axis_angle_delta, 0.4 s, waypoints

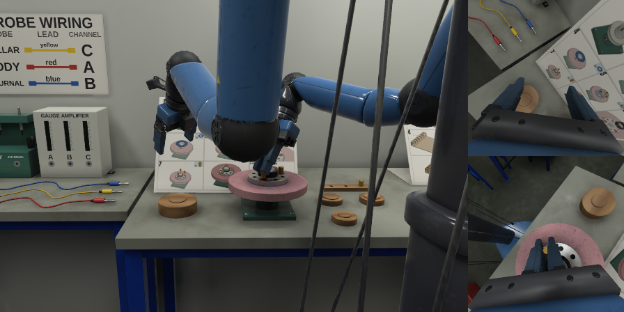R 405 110 128, -33 46 -82, 82 57 0, 12. L 530 312 173, 54 11 -84, 51 -83 22, 84. Base. Camera -420 346 379, 95 -19 -25, -20 -98 1

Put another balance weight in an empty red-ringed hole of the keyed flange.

right position: 0.1 -0.1 -1.0; gripper: 0.7
left position: 0.0 0.0 0.0
base: 0.0 0.0 0.0
